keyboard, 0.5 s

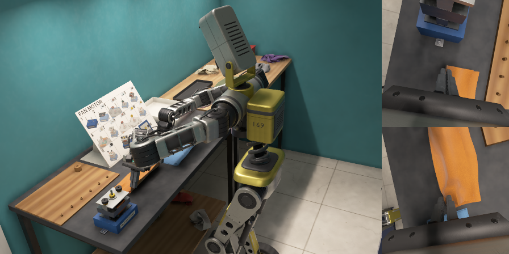R -201 924 1417, -22 93 -30, -87 -4 50, 8. L -298 924 1242, -21 93 -31, -87 -4 49, 2. Base. Camera 970, -3 47 88, 100 7 0

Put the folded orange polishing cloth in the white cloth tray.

R> a4 r10 w3 x1 L> a3 r10 w3 j1 x2
